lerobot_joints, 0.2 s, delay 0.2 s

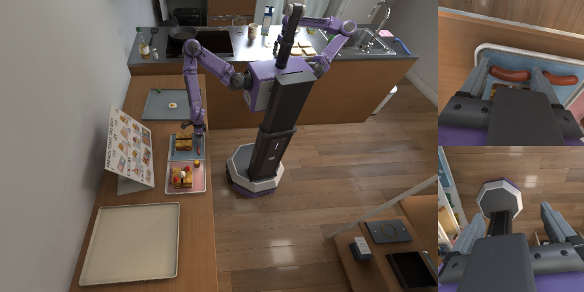R joints 151 53 54 123 -20 -105 91, 379 -191 278, 0 0 -100, 0 -100 0, 94. L joints 140 43 -97 136 98 -53 94, -48 497 29, 0 0 -100, -98 19 0, 69. Torso joints 668. Base. Camera -865 604 1044, 57 -17 -80, -25 -97 2
{"right_j1.pos": 151.1, "right_j2.pos": 52.6, "right_j3.pos": 54.2, "right_j4.pos": 122.8, "right_j5.pos": -19.8, "right_j6.pos": -105.3, "right_j7.pos": 90.9, "right_grip.pos": 100, "left_j1.pos": 140.0, "left_j2.pos": 43.3, "left_j3.pos": -97.2, "left_j4.pos": 136.2, "left_j5.pos": 98.2, "left_j6.pos": -52.6, "left_j7.pos": 93.6, "left_grip.pos": 74, "t1.pos": 668.2, "forward.pos": 0.0, "left.pos": 0.0, "turn_left.pos": 0.0}

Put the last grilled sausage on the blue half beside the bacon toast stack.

{"right_j1.pos": 151.1, "right_j2.pos": 52.6, "right_j3.pos": 54.2, "right_j4.pos": 122.8, "right_j5.pos": -19.9, "right_j6.pos": -105.3, "right_j7.pos": 90.9, "right_grip.pos": 100, "left_j1.pos": 140.5, "left_j2.pos": 44.6, "left_j3.pos": -96.3, "left_j4.pos": 135.8, "left_j5.pos": 99.7, "left_j6.pos": -51.2, "left_j7.pos": 91.8, "left_grip.pos": 72, "t1.pos": 668.2, "forward.pos": 0.0, "left.pos": 0.0, "turn_left.pos": 0.0}
